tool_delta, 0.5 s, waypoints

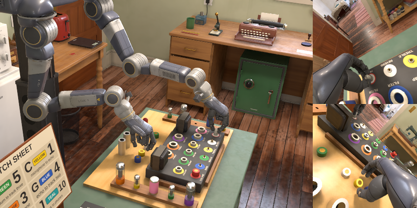R -8 856 1285, -1 100 0, 97 1 -24, 38, tips 15 20 125, 24 74 125, 6 73 125, -10 40 66, -21 39 60. L 300 827 1394, 0 100 0, -97 0 24, 9, tips 15 -35 125, 24 -60 126, 6 -58 125, -10 -40 65, -22 -40 59. Base. Camera 1754, 3 46 89, 100 -6 0

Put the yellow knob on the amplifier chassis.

R500500500500500500499t500500500i500500500m500500500r500500500l500500499 L500499504500500500491t502486496i498508497m499506498r500500498l501500499 B500500500
